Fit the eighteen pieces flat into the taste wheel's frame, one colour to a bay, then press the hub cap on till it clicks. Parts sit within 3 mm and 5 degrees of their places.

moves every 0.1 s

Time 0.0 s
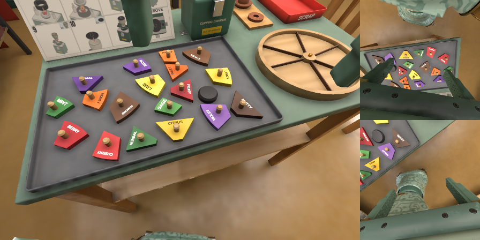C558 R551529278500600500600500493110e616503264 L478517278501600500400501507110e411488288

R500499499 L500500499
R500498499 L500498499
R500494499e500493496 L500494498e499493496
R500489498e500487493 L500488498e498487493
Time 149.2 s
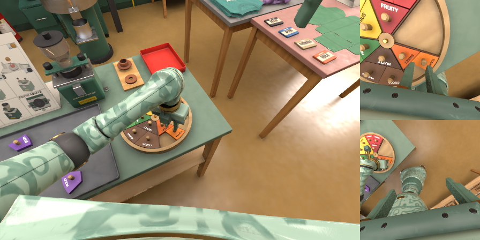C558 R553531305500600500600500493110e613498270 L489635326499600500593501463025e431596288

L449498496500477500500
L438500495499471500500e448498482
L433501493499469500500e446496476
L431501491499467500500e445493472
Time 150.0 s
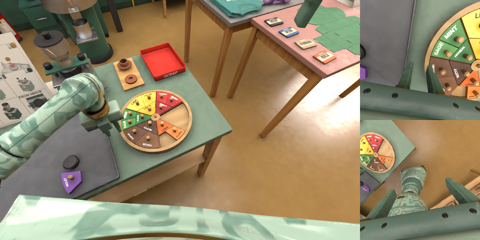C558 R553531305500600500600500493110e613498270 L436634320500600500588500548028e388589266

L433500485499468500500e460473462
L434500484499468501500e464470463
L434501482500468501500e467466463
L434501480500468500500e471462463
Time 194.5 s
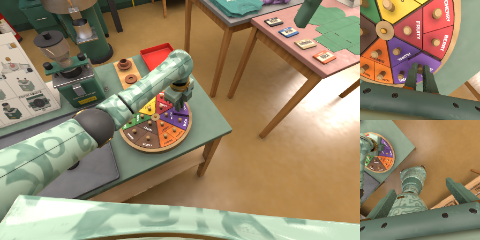C558 R553531305500600500600500493110e613498270 L497640350499600499564501577013e449585298

L500503500
L500504499
L500504500
L500505500
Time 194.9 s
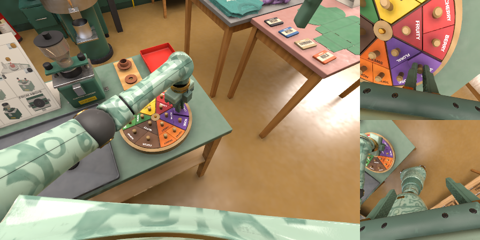C558 R553531305500600500600500493110e613498270 L497642350498600500564502577013e449586298

L499504500
L499504499
L499503500
L500501500
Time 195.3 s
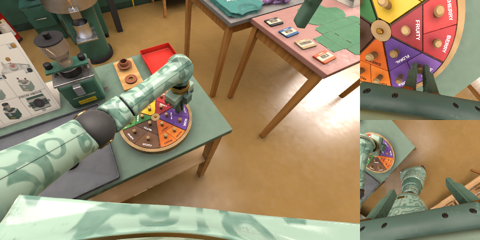C558 R553531305500600500600500493110e613498270 L497644350498600500564501577013e449586297

hold
hold
L500500500500500500512
hold
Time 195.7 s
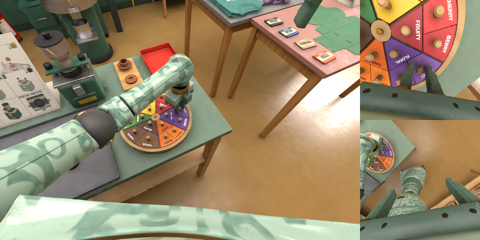C558 R553531305500600500600500493110e613498270 L497644350498600499564502577025e449586297

hold
hold
L500497500
L500492500
L499486499
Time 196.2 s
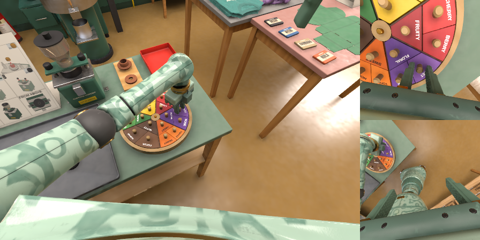C558 R553531305500600500600500493110e613498270 L497643350498600500564502577025e449586298

L498480499
L493481496
L485487491
L471494483500500500540
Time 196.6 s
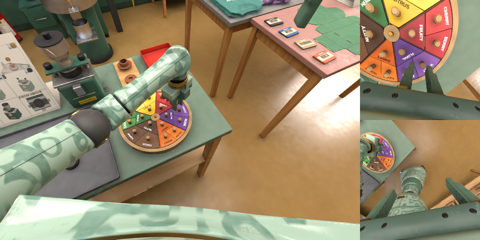C558 R553531305500600500600500493110e613498270 L494635348498600500564501577025e445587297

L457498476500500500540
L446500470499500500540
L441501467499500500512
L439502466e440508470
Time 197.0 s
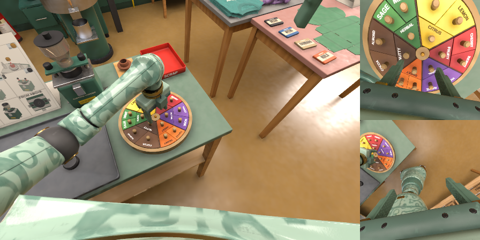C558 R553531305500600500600500493110e613498270 L473634337499600501564500577070e422593289

L439502466e443503467
L438501465e443497463
L438501465e444492460
L439502465499500500500e447487456
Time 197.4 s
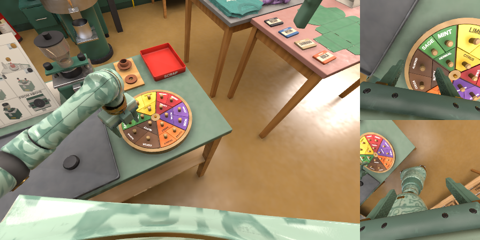C558 R553531306500600500600500493110e613498270 L448634323499600501564500577070e398593273

L439502465e449482453
L438501465e452474450
L439501465499499500500e456467449
L442501467499499499500e461462451
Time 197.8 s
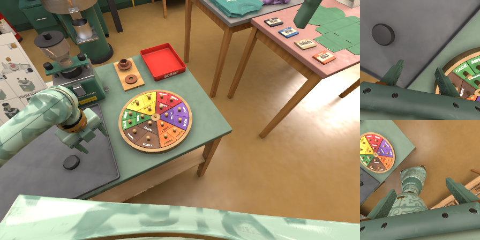C558 R553531306500600500600500493110e613498270 L422635309499600501564500577070e378583252

L446501470e468460457
L457502476e480469466
L469505483
L481509490
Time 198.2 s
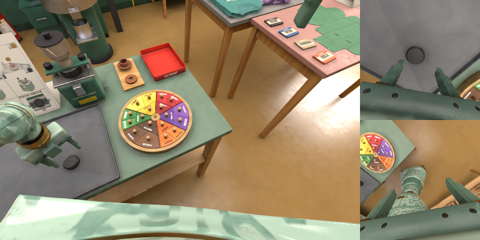C558 R553531306500600500600500493110e613498270 L403635298501600500564499577070e368570236

L491511495
L497510497
L499506499
L500503500
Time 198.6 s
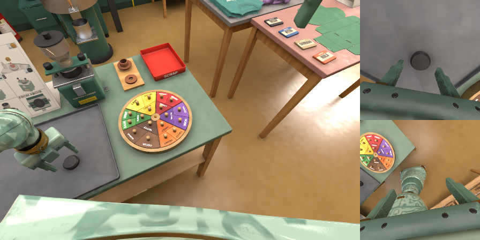C558 R553531305500600500600500493110e613498270 L401639297500600500564500577070e369572234

hold
hold
hold
L500502500
L500506500
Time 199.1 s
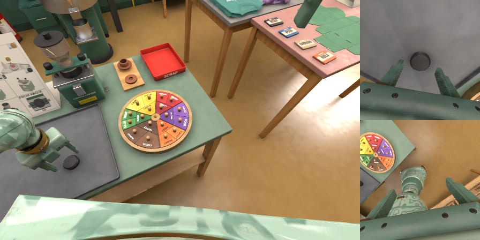C558 R553531305500600500600500493110e613498270 L401640297500600500564500577070e369572234

L501512500
L501516500
L500516500
L500513500
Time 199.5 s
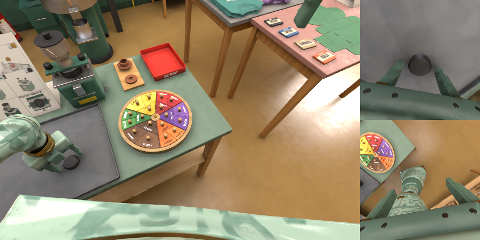C558 R553531305500600500600500493110e613498270 L401646297500600500564500577070e371576234

L500508500
L500504500500500500460
L500501500500500500460
L500500500501500500460
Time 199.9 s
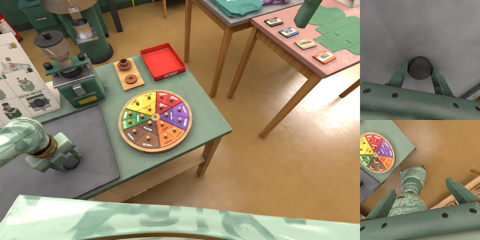C558 R553531305500600500600500493110e613498270 L401649297500600499564500577051e372578233

L500500500501500500490
L500499500500500500490
L500495500500500500490
L500488500500500500500e497495500
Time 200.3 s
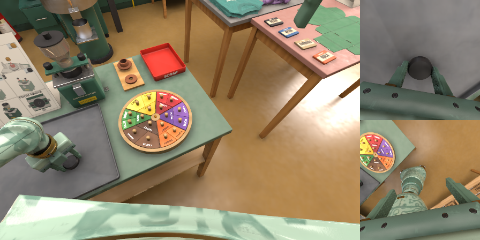C558 R553531305500600500600500493110e613498270 L401648297500600500564500577051e372577233

L500478499e493488501
L501471499e489481505
L505472503499498500500e490482510
L512477507499496500500
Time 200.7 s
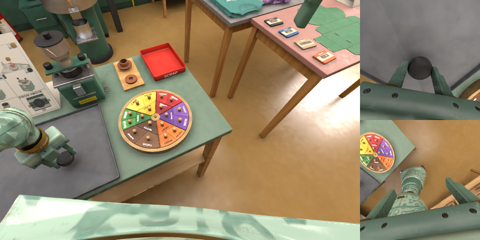C558 R553531306500600500600500493110e613498270 L402637298500600500563500578051e368571235

L526486516500492500500
L539494524500488500500e514524537
L547497531500485500500e526536543
L553498534500484499500e534538547
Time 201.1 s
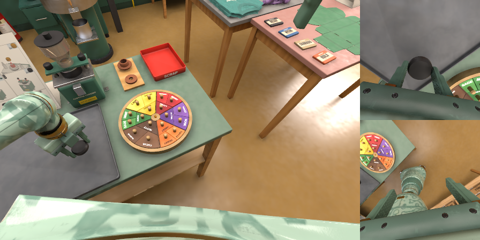C558 R553531306500600500600500493110e613498270 L416634307499600500549501587051e374579250

L555498535500483499500e539532549
L555498535500483500500e542526548
L555497534501483500500e544519546
L555498534501483500500e546514543
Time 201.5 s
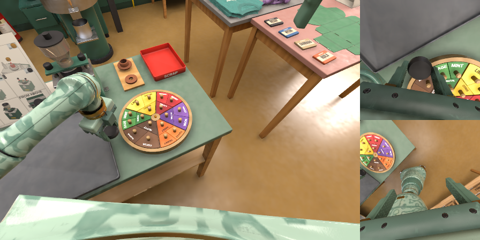C558 R553531306500600500600500493110e613498270 L440634321499600499526501597051e392590270

L554498534501482499500e549509540
L554498534501482499500e551505536
L549499530501484500500e548502530
L544500527501486500500
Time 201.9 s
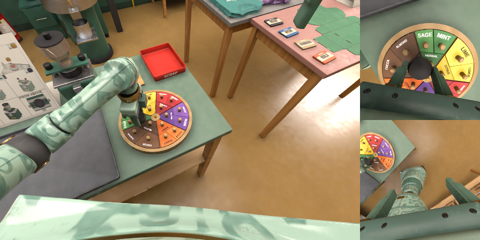C558 R553531306500600500600500493110e613498270 L462634336499600499501501600051e413592286

L533502520501489499500
L522505513501492499500
L511509506
L504511502500498499500
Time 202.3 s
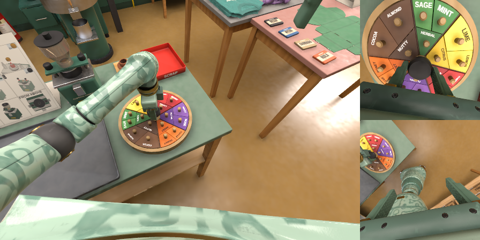C558 R553531306500600500600500493110e613498270 L473636342499600500490500599051e424592291

L500508500
L499505500
hold
hold
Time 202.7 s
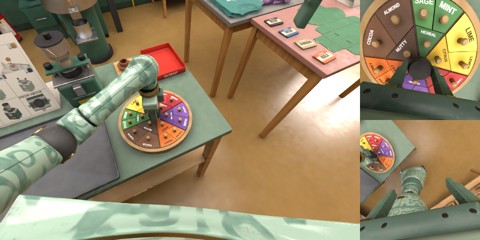C558 R553531306500600500600500493110e613498270 L473638342500600500489500599051e424592290

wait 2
L500500500
L501502500
L501504500
L500505499
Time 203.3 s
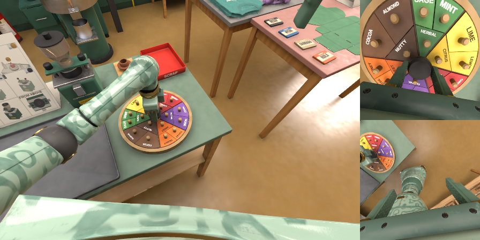C558 R553531306500600500600500493110e613498270 L473639342500600500489500599051e425593290

L500505499
L500505500
L500505500
L500505499
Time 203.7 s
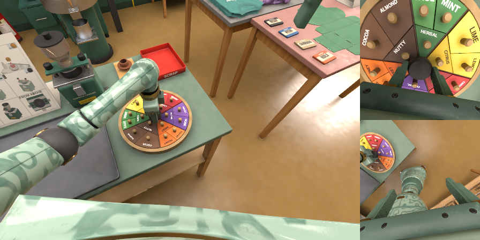C558 R553531306500600500600500493110e613498270 L473642342500600500489500599051e425593290

L500505499
L500504500
L500504500
L500503500
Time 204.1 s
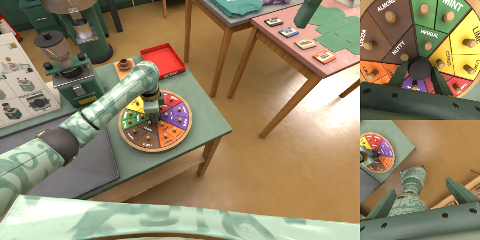C558 R553531306500600500600500493110e613498270 L473644342500600500489500599051e425594289

L500503499
L499504499
L499505499
hold
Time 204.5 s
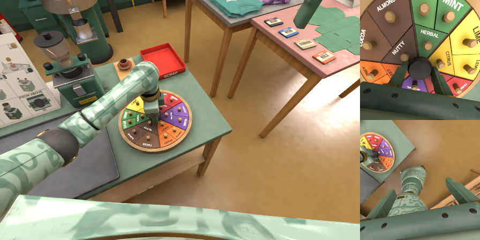C558 R553531306500600500600500493110e613498270 L473644343500600500489500599051e425594289

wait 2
L500502500
L500500500
L500498500
hold
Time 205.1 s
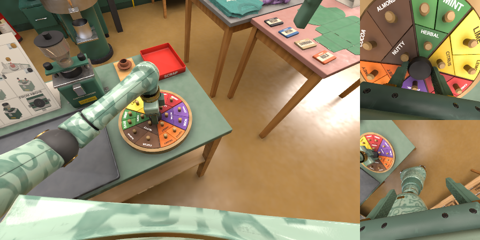C558 R553531306500600500600500493110e613498270 L473644342500600500489500599051e425594289

hold
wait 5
L500499500500500500510
L500499500500500500507
hold
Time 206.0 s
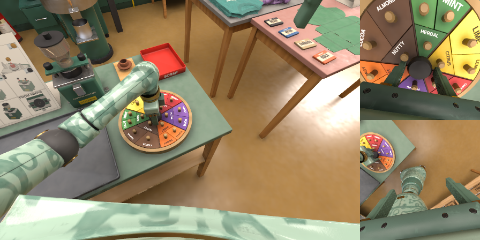C558 R553531306500600500600500493110e613498270 L473644342500600501489499599058e425594289

hold
hold
L500498499
L500496499
L499490499
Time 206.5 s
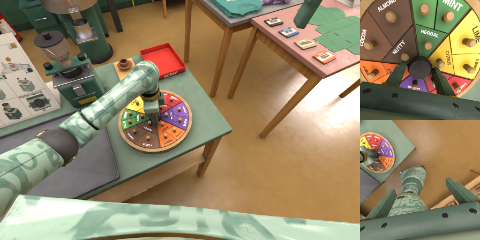C558 R553531306500600500600500493110e613498270 L473643342500600500489500599058e425594289

L499484499500500500522
L500474499
L500466498e497491509
L503459493
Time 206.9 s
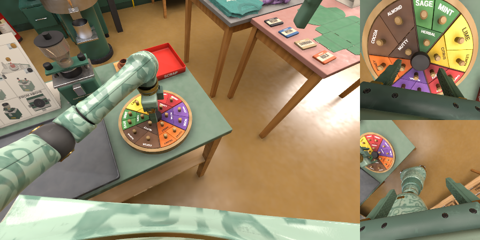C558 R553531306500600500600500493110e613498270 L473633342500600501489499599080e423591292

L506456487e487476519
L508458480e482468522
L510462476499500501500
L510470476
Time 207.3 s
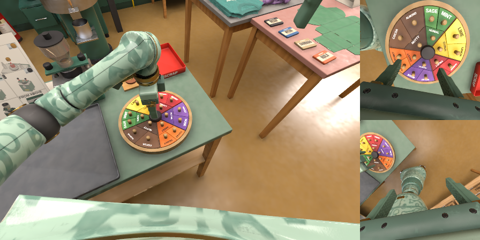C558 R553531306500600500600500493110e613498270 L477615335500600501489499599080e417580299

L509478479
L506487487
L503494493
L501498496
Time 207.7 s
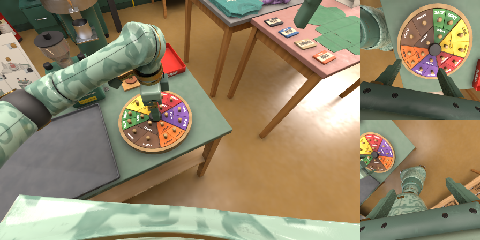C558 R553531306500600500600500493110e613498270 L479609329500600501489499599080e416574303

hold
hold
hold
hold
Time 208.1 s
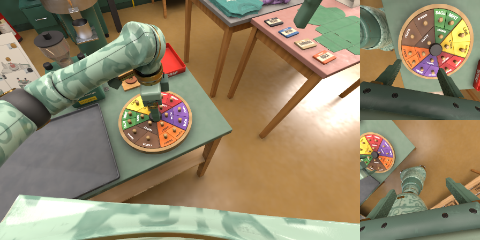C558 R553531306500600500600500493110e613498270 L479609329500600500489500599080e416574303

hold
hold
hold
hold
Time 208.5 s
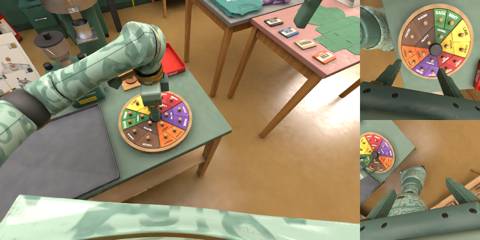C558 R553531306500600500600500493110e613498270 L479609329500600500489500599080e416574303

done
